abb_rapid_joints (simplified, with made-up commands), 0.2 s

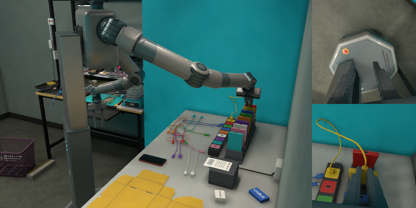R joints 57 32 -57 46 90 -47 -46, 863 -319 1000, 51 43 -74, 64 -77 0, 12. L joints 40 -11 143 112 152 81 124, 85 328 736, -4 -23 -97, 99 -16 0, 40. Torso joints 939. Base. Camera -315 -1580 1605, 38 86 -35, 91 -41 0
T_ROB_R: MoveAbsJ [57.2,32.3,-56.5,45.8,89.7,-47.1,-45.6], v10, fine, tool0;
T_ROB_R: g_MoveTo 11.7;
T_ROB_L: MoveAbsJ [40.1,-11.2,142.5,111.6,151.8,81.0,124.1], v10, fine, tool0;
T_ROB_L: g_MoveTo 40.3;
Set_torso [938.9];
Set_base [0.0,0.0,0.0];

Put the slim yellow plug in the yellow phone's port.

T_ROB_R: g_MoveTo 21.7;
Set_base [0.1,0.0,0.0];
